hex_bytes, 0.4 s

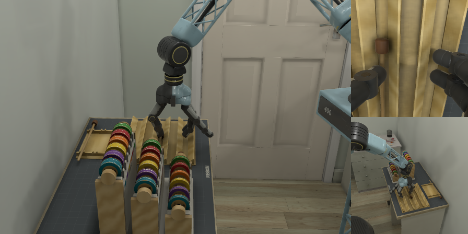R -6 679 1267, -1 100 0, 100 1 -3, 61, tips 0 -45 176, 30 40 178, 0 39 178, -30 120 161. Base. Camera 727, 0 44 90, 100 0 0

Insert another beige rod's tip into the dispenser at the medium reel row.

8E382D8978008008009B28008008008008008008008008008008187F4800800800
